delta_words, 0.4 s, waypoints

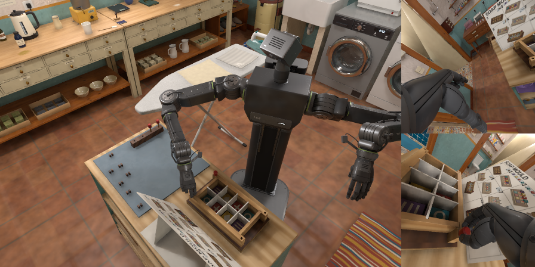R -60 1013 677, 1 100 -3, 25 -3 -97, 13, tips 13 26 104, 20 51 105, 5 53 105, -8 35 48, -18 34 44. L 519 819 566, 0 100 0, 38 0 93, 81, tips 13 10 103, 18 -89 104, 3 -90 105, -11 -90 102, -24 -88 86. Base. Camera 1936, -1 70 72, 100 2 0

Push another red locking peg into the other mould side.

R right 0 tipaway 0 open 2t500499500i500502500m500502500r500500500l500501499 L right 0 tipaway 0 B500500500
